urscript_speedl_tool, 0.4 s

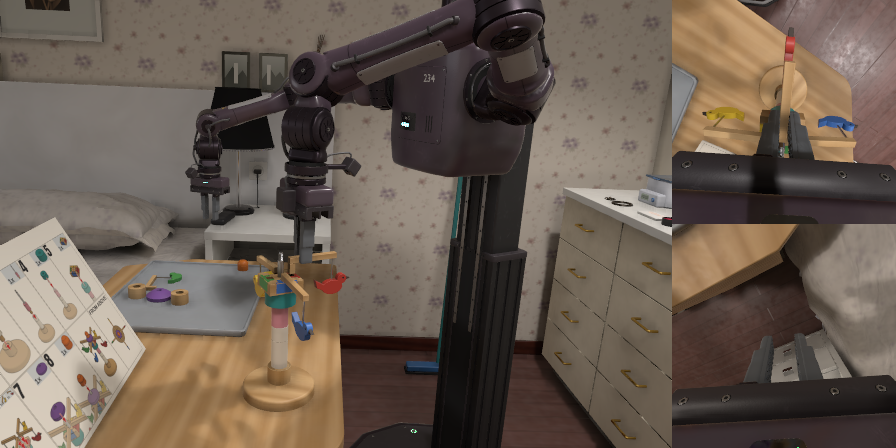R -369 408 1609, 0 100 0, -94 0 33, 23. L -43 275 849, -1 100 0, 47 0 -88, 9. Base. Camera 520, 1 25 97, 100 -4 0

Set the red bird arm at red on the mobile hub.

speedl(in_tool([0.000, 0.000, 0.000, 0.00, 0.00, 0.00]), a=5) # right
rq_move(202) # right
speedl(in_tool([-0.001, 0.000, 0.018, -0.01, 0.00, 0.00]), a=5) # left
rq_move(255) # left
set_base([0.000, 0.000, 0.000])
